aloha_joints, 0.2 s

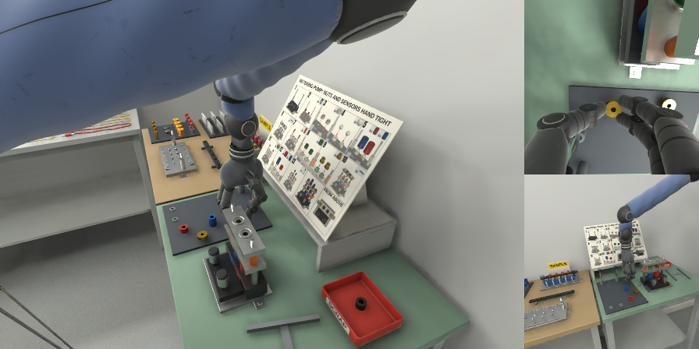R joints 110 35 -125 114 -62 9 6, 681 -176 906, -5 3 -100, -94 35 6, 15, tips 0 -19 176, 15 18 178, -15 18 178. Torso joints 705. Camera 284 -696 1435, 57 63 -53, 73 -68 -2
[1.927, 0.603, -2.180, 1.987, -1.082, 0.162, 0.105, 0.10, 0.000, -0.019, 0.176, 0.015, 0.018, 0.178, -0.015, 0.018, 0.178, 0.705]

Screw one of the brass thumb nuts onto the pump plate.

[1.990, 0.611, -2.156, 2.003, -1.120, 0.226, 0.114, 0.00, 0.000, -0.006, 0.170, 0.015, 0.007, 0.174, -0.015, 0.007, 0.174, 0.705]
